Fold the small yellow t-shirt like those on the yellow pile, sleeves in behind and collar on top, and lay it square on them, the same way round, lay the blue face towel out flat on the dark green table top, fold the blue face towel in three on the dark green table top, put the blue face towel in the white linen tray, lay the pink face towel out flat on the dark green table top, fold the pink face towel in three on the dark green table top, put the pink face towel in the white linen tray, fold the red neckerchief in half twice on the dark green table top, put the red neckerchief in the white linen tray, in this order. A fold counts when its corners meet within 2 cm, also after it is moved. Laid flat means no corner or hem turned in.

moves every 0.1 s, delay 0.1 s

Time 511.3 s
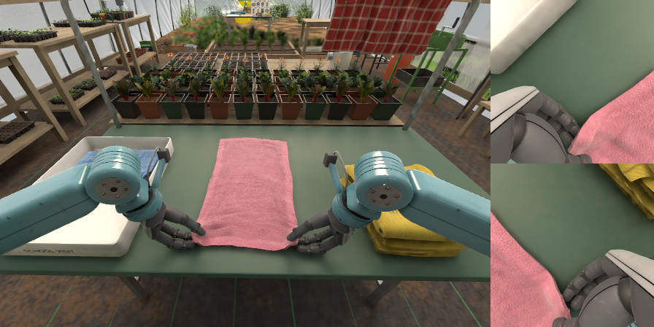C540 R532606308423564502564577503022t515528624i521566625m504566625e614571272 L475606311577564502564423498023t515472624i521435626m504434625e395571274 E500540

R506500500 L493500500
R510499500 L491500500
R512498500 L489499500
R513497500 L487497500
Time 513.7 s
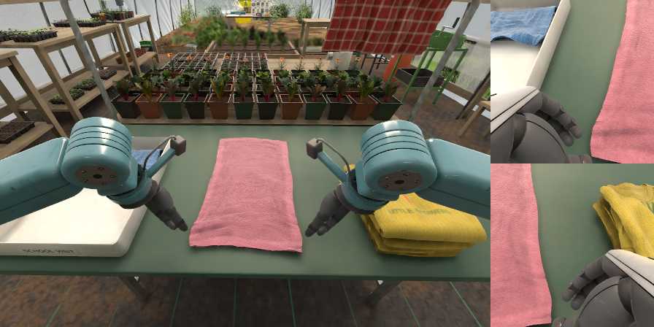C540 R538593307453587484564546562022t515528624i521565625m504566625e613557279 L469593311548586483560454435022t515472624i521435625m504435625e395560279 E500540

R494498499505488494500 L508499499505513506500e506493507
R493499498506488494500e493492507 L508499498506513506500e504489507
R493499498506488494500e494486507 L507499499506513506500e503486506
R494499498505488494500e494488507 L507499499506513506500e504489505
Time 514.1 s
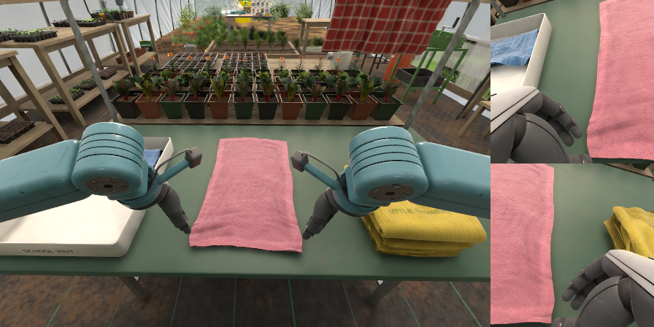C540 R536593307464592484555535576022t515528624i521565625m504566625e610554282 L472593310536592483550465421022t515472624i521435625m504435625e398557282 E500540

R494499499505488494500 L506499499506513506500
R495500500505489494500 L506500499506512505500
R495500500505489494500 L505500500505511505500
R495500500505489494500 L505500500505511505500
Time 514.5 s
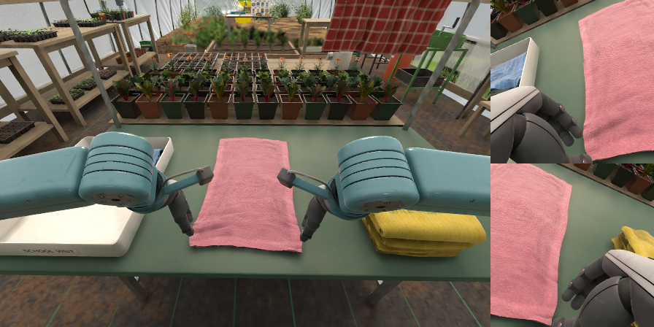C540 R534593307475596486544524587022t515528624i521565625m504566625e607551284 L474593310525596485537476410022t515472624i521435625m504435625e400554284 E500540

R495501499505490495500 L505501499505512505500
R495502499504490495500 L505502499505512505500
R496503499504490495500 L505502500505511505500
R496503500505489495500 L504503500505511505500
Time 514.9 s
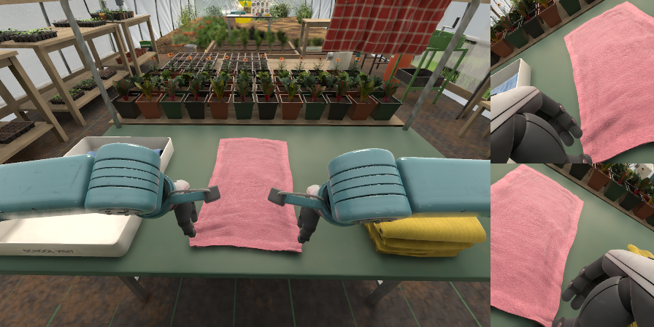C540 R532594307485598489531515594022t515528624i521565625m504566625e605550286 L476594310515598489522486403022t515472624i521435625m504435625e401554285 E500540

R495503500505489495500 L504503499505511505500
R495503499505490494500 L504504499505511505500
R496504499505490494500 L505504499505511505500
R496504499505489495500 L504504499505512505500
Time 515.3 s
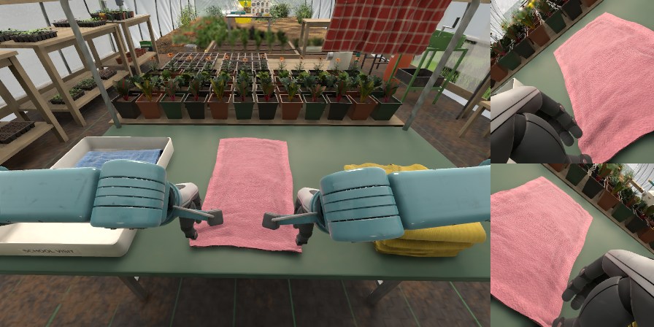C540 R531595307495600495517506598022t515528624i521565625m504566625e603550288 L477595310506600495507494400022t515472624i521435625m504435625e403554286 E500540

R496504499504490496500 L504503499505511505500
R498502500502494497500 L502502500503506503500
L501501500501502501500
R500500500
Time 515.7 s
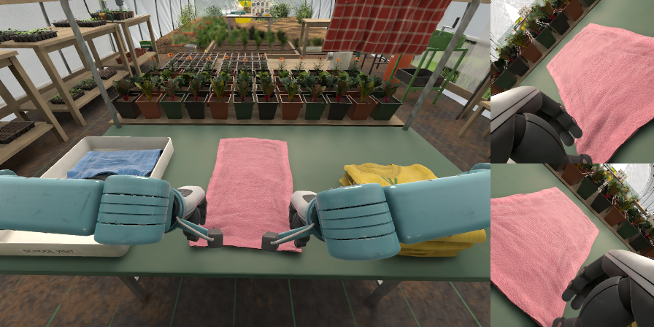C540 R530596307500600500506500600022t515528624i521565625m504566625e601550288 L478596310500600500494500400022t515472624i521435625m504435625e403554287 E500540

hold
R500501500t500498500i500502500m500502500 L500501500t500502500i500498500m500498500
R500505500 L499504501e499499499
R500509500 L499509501e498501499
R500514500e499506499 L499513501
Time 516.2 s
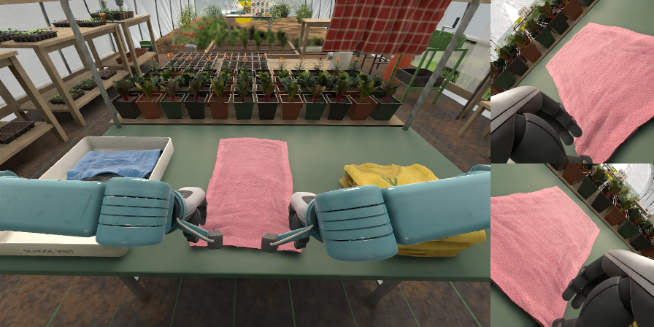C540 R530598307500600499506501600025t515527624i521567625m504567625e601551288 L478598310500600500494500400025t515473624i521433625m504433625e403554287 E500540

R499517500e499507500 L499517501
R499518499500501500500e499508500 L499517501
R499516499 L499516501
R499512500 L499512501500501500500
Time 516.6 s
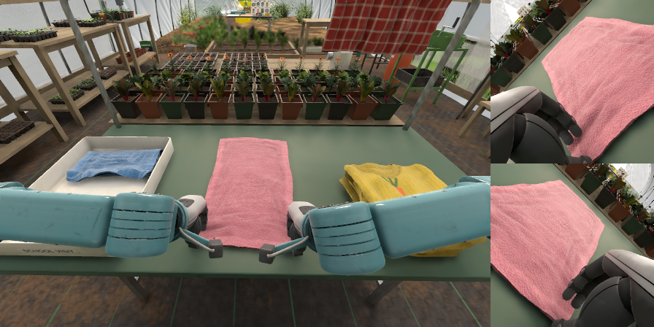C540 R529605306500600499507501600026t515526624i521567625m504567625e601553288 L478604310500600500494500400026t515474624i521433625m504433625e403557286 E500540

R500509500 L499509500
R500505500 L499505500
hold
hold
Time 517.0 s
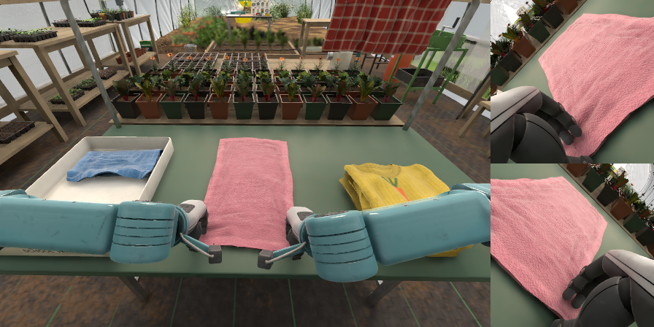C540 R529608306500600499507501600026t515526624i521567625m504567625e601556288 L477608311500600500493500400026t515474624i521433625m504433625e402559285 E500540

hold
R500500500
R500502500 L500502500
R500503500 L500503500
R500503500 L500503500
R500502500 L500503500
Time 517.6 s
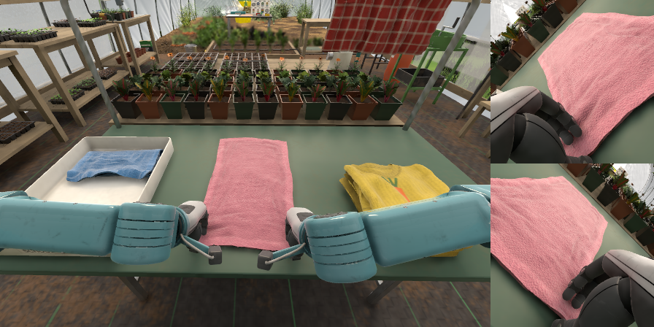C540 R529609306500600499507501600026t515526624i521567625m504567625e601556288 L477609311500600500493500400026t515474624i521433625m504433625e402559284 E500540

R500502500
L500502500
R500502500 L500502500
L500502500
